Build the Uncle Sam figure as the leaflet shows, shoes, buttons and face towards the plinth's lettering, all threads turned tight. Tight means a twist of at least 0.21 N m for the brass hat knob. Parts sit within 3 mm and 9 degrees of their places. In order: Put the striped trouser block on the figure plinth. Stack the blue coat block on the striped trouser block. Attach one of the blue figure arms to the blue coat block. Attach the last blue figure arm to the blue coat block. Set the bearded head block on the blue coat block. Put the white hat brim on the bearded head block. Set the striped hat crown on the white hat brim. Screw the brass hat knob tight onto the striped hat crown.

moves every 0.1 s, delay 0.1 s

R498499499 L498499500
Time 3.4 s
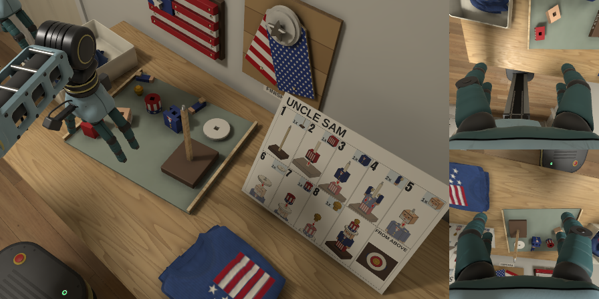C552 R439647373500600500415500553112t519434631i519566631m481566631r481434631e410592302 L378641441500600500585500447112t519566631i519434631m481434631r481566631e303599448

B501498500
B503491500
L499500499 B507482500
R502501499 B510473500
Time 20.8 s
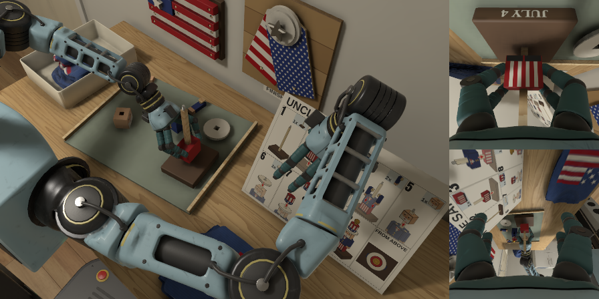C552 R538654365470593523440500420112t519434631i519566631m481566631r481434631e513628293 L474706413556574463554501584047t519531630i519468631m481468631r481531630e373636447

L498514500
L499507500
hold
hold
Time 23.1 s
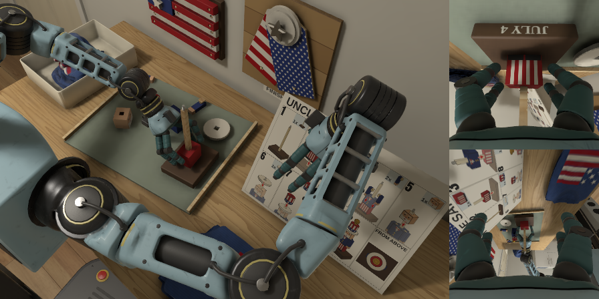C552 R538654365470593523440500420112t519434631i519566631m481566631r481434631e513628293 L473709414556574463553501585072t519544630i519456631m481456631r481544631e372638447

L461476520502474503500e476439504
L456478520501467505500e470451503
L455480519500462505500e460478505
L461483522500458505500e461500506
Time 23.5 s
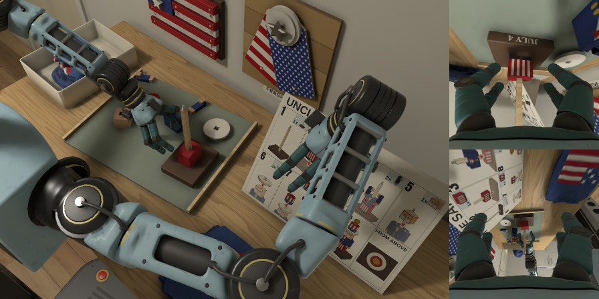C552 R538654365470593523440500420112t519434631i519566631m481566631r481434631e513628293 L462703420561577479532500595072t519544630i519456631m481456631r481544631e365622449

L471484529500453504500e474508504
L487487535500451504500e494517502
L503491540500450505500e514519500
L516495542499451505500e529526498
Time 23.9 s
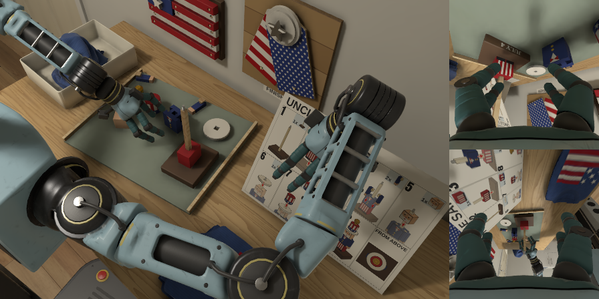C552 R538653365470593523440500420112t519434631i519566631m481566631r481434631e513628293 L452698429559580507486501599072t519544630i519456631m481456631r481544631e355623451

Re501502502 L523497543498453505500e537533495
L523500537498459504500e538532493
L518503530498467503500e533529492
L511505520499477502500e523524493
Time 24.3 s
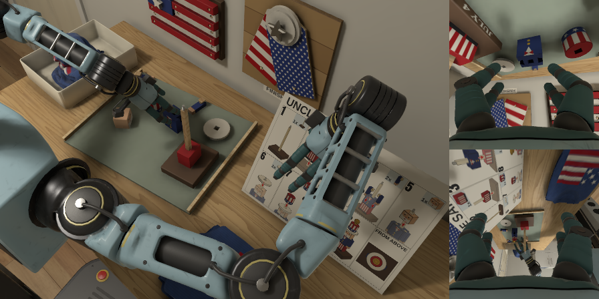C552 R539654365470593523440500420112t519434631i519566631m481566631r481434631e513628293 L457697441547583530445501583072t519544630i519456631m481456631r481544631e364631450

L506506511e513520495
Le506514497
hold
L499501500500499500500
